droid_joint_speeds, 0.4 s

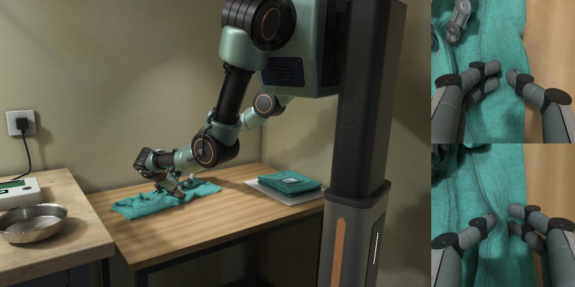R joints 37 -6 28 38 -58 -15, 596 -31 21, 16 61 -78, 99 -7 15, 11, tips 0 -16 145, 12 14 146, -12 10 145. L joints 15 -4 61 40 -74 -18, 503 44 27, 8 -68 -73, -98 7 -17, 6, tips 0 12 145, 12 -11 146, -12 -11 146. Torso joints 813. Base. Camera -364 858 520, 63 -74 -24, -76 -65 1

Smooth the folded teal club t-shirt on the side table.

[-0.09, 0.00, 0.21, -0.06, -0.10, 0.09, 0.90, 0.000, 0.000, 0.000, 0.000, 0.000, 0.000, 0.000, 0.000, 0.000, -0.07, -0.01, 0.32, -0.07, -0.19, 0.18, 0.95, 0.000, 0.000, 0.000, 0.000, 0.000, 0.000, 0.000, 0.000, 0.000, 0.000, 0.000, 0.000, 0.000]
